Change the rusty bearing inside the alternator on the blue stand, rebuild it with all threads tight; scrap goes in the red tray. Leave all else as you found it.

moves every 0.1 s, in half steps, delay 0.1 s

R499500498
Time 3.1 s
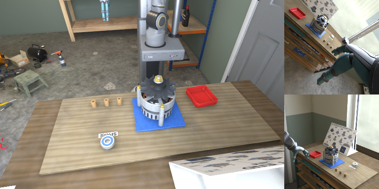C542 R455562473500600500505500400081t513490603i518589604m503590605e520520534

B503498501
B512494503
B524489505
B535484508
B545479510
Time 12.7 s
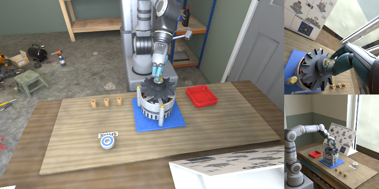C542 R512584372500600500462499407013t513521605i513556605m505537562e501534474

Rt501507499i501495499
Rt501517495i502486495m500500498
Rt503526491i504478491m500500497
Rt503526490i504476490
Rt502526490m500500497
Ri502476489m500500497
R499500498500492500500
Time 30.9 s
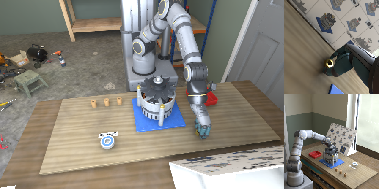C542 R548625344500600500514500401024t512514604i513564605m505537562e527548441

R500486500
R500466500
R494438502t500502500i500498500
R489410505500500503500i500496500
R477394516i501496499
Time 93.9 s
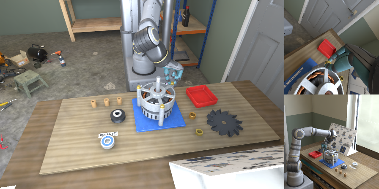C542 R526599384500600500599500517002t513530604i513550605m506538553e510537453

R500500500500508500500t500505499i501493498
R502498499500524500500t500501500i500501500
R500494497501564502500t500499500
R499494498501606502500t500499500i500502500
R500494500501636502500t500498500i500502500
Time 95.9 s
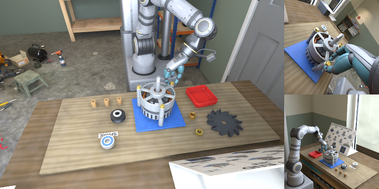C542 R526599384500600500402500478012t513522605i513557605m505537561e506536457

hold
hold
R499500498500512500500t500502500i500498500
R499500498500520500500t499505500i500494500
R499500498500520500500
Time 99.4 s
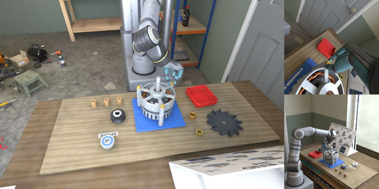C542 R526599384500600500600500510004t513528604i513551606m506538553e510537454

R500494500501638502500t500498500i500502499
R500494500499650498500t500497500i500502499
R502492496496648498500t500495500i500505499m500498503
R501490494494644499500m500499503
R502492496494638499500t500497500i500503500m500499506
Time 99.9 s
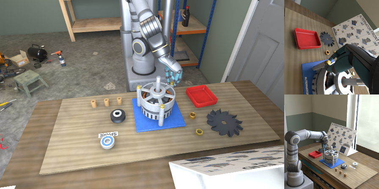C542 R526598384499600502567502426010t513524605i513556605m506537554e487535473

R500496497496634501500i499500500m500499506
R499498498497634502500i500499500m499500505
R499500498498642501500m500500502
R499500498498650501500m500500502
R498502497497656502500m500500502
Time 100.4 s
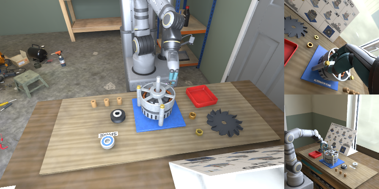C542 R526598385501600502479502402012t513522604i513557605m505536561e496535481

R498502497498658504500
R498504497498658504500
R497506500500642503500
R498506501501596504500
R498504501502550503500
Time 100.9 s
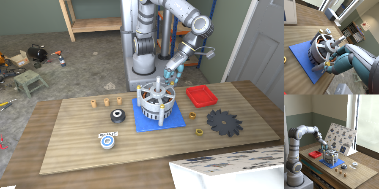C542 R526598384501600499405501469012t513522604i513557605m505536562e505535460

hold
hold
hold
R500500500500512500500t500502500i500499500
R500500500500520500500t500505500i500495500
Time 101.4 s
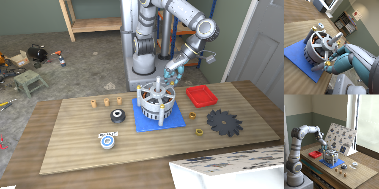C542 R526599384500600500402500482012t513522604i513557605m505536562e507536454

R500500500500520500500
Rt500505500i500495500
R499500498500502500500t500505500i500495500
R499500498500494500500t500499500i500495500
R497500500500486500500t500499500i501495500
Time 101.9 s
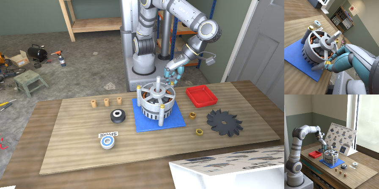C542 R526599384500600500400500491004t513527605i513551606m505536562e508537452

R497500500500476500500t501505499i501497499
R500500500500436500500t501511497i501493497m500500498
R500500500502394499500t501515495i501490495m500500497
R499498498502360499500i502489496
R497498500500346500500i502488496m500500497
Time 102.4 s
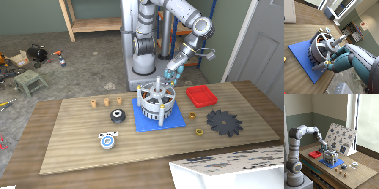C542 R527599384500600501411501454002t513529604i513550605m505536560e505535459

R498498497500344500500t501512496m500500497
R498498497499344498500
R498498497499352498500m500500497
R499498498498360497500e436506521
R500498497498366497500
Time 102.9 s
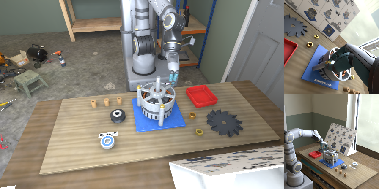C542 R526599384500600502498502400001t513529604i513550605m505537556e497534480

R500498497498368497500m500500498
R500498497499366498500
R500498497500358497500
R500498497500348497500t500511496m500501498
R500498497499342496500
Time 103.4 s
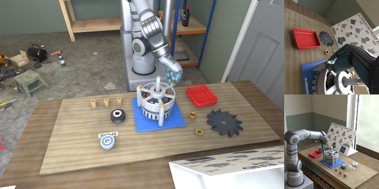C542 R526599384499600502579502439001t513529604i513550605m506537554e488535474

R500498497496346495500
R502498499496386495500
R500500500
R500500500500474497500
hold
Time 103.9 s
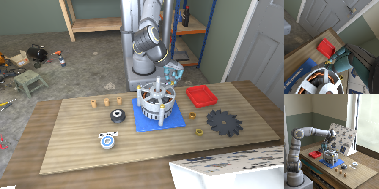C542 R527599384500600500599500515002t513529604i513549605m506538553e510537454

hold
hold
R499500498501508502500t500506498i501494498
R499500498501524502500t500501500i500501500
R499496498501564502500t500499500
R499494498501606502500t500498500i500502500
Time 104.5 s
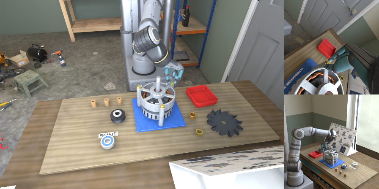C542 R527599384500600500599500513003t513528604i513550605m506538553e510537453

R500494500501638502500t500498500i500502500
R499494498499650498500t500497500i499502500
R500492497494648499500t500496500i499505500m500499504
R499490496493644500500i500505499
R500492497493638500500i500503500m500499507
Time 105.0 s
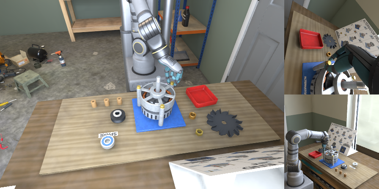C542 R526599384499600503574503433009t513524604i513554606m506537553e487535472

R500496497496638501500i500501500
R499498498496640501500m500501503
R499500498497646502500i500499500m500500502
R498500497497652502500m500500502
R498500497498656504500
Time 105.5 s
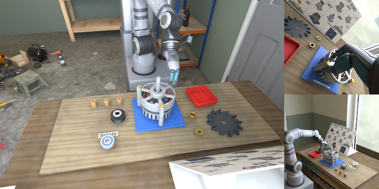C542 R527598385501600502487502401012t513522604i513557605m506537560e496534480

R498502497498658504500m500500502
R497504500498658504500
R497506500498636504500
R497506500500592503500
hold
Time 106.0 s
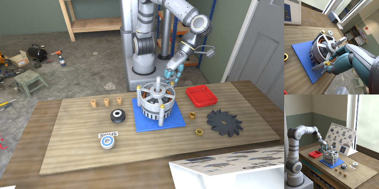C542 R527598384501600500407501463012t513522604i513557605m506536563e505535460

hold
hold
hold
R498500501501510502500t500502500i500497500
R498500501501520502500t499505500i500495500
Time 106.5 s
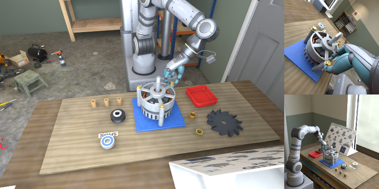C542 R526599384500600500402500482012t513522604i513557605m506536563e507536454

R500500500502520499500i500494500
R499500498t500504500i501494500
R499500498500502500500t500504500i501494500
R499498498500494500500t500504500i500499500
R499500498500488500500t501504499i501495498m500500499
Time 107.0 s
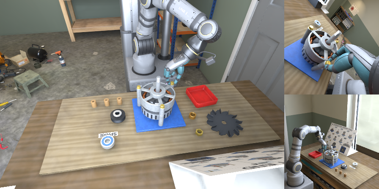C542 R526599385500600500400500492004t512527605i513550606m506536563e508537452

R499500498500476500500t501508497i501491496m500500498
R497500500500440500500t501511496i502487495m500500497
R499498498502396499500
R499498498502364499500t501512496m500500497
R499498498500350500500
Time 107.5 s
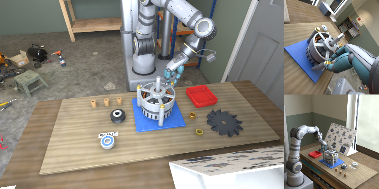C542 R526599384500600501407500464002t512528604i513549605m506536560e506535459

R499498498500346500500m500500497
R499498498499344498500
R499498498499350498500
R499498498498358497500t501511497m500500497e437508526
R500498497498366497500
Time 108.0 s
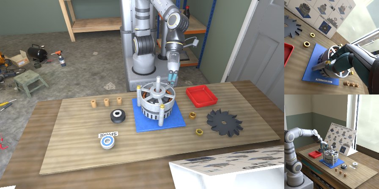C542 R526599384500600502486502401002t513529604i513550605m506537557e497534480

R500498497499370498500
R502498499500368497500m500501498
R502498499500360497500
R502500499500350497500
R500500500499344496500
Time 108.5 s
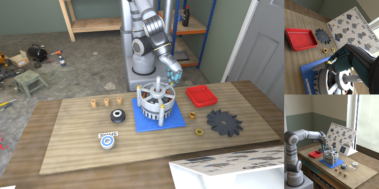C542 R526599384499600502570502429002t512529604i513550605m506537553e488535474

R500500500498340497500
R502498499498340497500
R500498500499354496500
R500496500502400496500
R498494501503446498500
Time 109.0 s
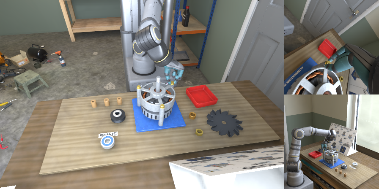C542 R527598384499600499596502528002t513529604i513549605m506538553e512539451

hold
hold
hold
Rt501510496i502489496
Rt501504499i501495499
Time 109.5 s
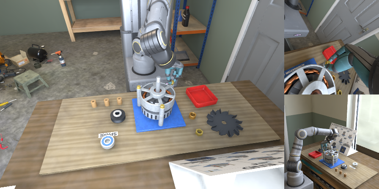C542 R527598384500600500587500550002t513529604i513549605m506538553e515541445

Rt500499500i500501500
hold
Rt500499500i500502500
Rt500498500i500502500
Rt500496500i499504500
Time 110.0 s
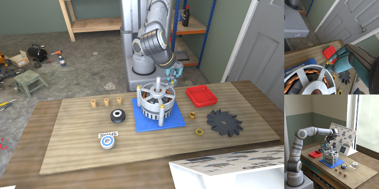C542 R527598384500600500587500550005t513527605i513551605m506538553e515541445

Rt500495500i499504500m500500502
Rm500499506
Ri500502500m500499504
hold
Rm499499503
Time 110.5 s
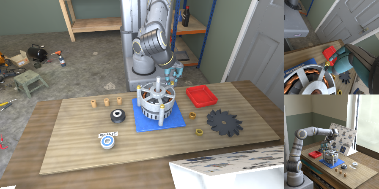C542 R527598384500600500587500550012t512522605i512556606m506537557e515541445

hold
R499498498m500499503
R499496498m500500502
R499482498500502500500
R499460498500506500500m500501501
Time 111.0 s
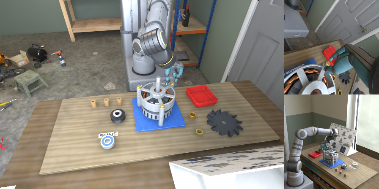C542 R527597384500600500587500550012t512522604i513557606m505535561e515541445

R495442494500534500500m500501501
R493434487500570500500m500501501
R492438481500602500500
R491448477500620500500
R488460477502628499500
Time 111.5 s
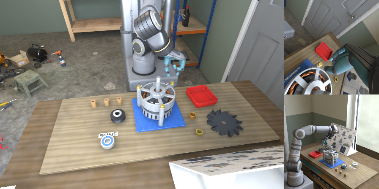C542 R526586382499600500599501514012t512522605i513557606m505536562e511538451

R487466475502630499500
R488470474499630498500
R490470473497628500500
R491472474496628501500
R491474474496628501500
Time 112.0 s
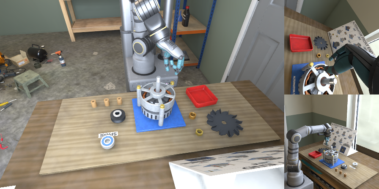C542 R523580377499600503572502431012t512522605i513557606m505536562e492534468

R491482474496630501500
R490488473497630502500
R489494471497630502500
R488496469497630502500
R486498463498630504500
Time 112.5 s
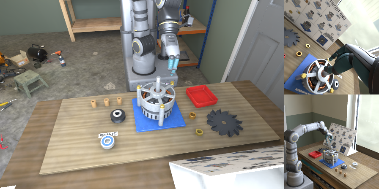C542 R522577373501600502491502400012t512522605i513557606m505536562e494534473

R482500458498630504500
R477508445498614504500
R472520434498590504500
R470544431500564503500
R471566437500546503500e548532423
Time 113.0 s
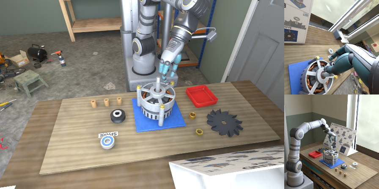C542 R518579363501600501423501436012t512522605i513557606m505536562e507536457

R475576449501532502500
R482568461498524501500
R487548475
hold
R496510495500504500500
